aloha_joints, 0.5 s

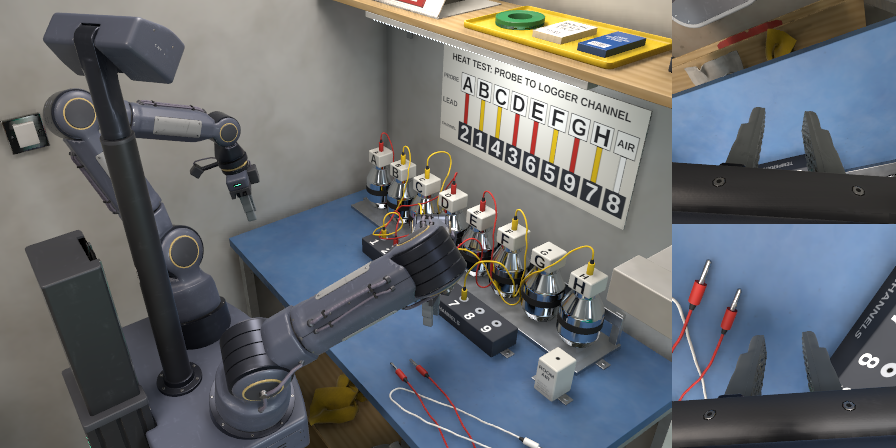R joints 17 50 40 93 -58 66 109, 506 -142 109, 2 -3 -100, 87 49 1, 30. L joints 13 -18 7 127 -14 60 -28, 287 271 262, 16 -8 -98, 44 90 0, 32. Torso joints 512. Base. Camera -215 -931 1030, 44 72 -54, 83 -55 -5
[0.234, -0.312, 0.126, 2.224, -0.243, 1.047, -0.489, 0.29, 0.294, 0.871, 0.703, 1.629, -1.020, 1.146, 1.902, 0.28, 0.512, 0.000, 0.000, 0.000]

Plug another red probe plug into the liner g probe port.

[0.234, -0.311, 0.126, 2.225, -0.244, 1.045, -0.488, 0.29, 0.704, 0.849, 0.865, 1.713, -0.693, 1.002, 1.804, 0.28, 0.513, 0.000, 0.000, 0.000]
